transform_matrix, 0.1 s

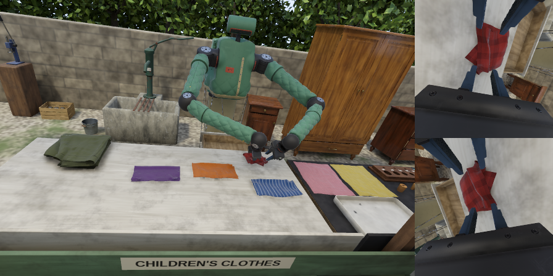R 783 68 867, -51 22 -83, 85 0 -52, 33. L 777 162 868, -51 -22 -83, -85 0 52, 33. Base. Camera 1838 -406 1565, -86 14 -48, 9 99 12
right matrix: 0.120 0.852 -0.509 0.783 0.975 -0.005 0.223 0.068 0.187 -0.523 -0.832 0.867; gripper: 0.033
left matrix: 0.117 -0.852 -0.511 0.777 -0.975 0.001 -0.224 0.162 0.191 0.524 -0.830 0.868; gripper: 0.033
base: 0.000 0.000 0.000

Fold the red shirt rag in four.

right matrix: 0.093 0.918 -0.386 0.762 0.974 -0.004 0.225 0.067 0.205 -0.397 -0.894 0.879; gripper: 0.035
left matrix: 0.089 -0.917 -0.389 0.756 -0.974 0.001 -0.225 0.153 0.207 0.399 -0.893 0.879; gripper: 0.035
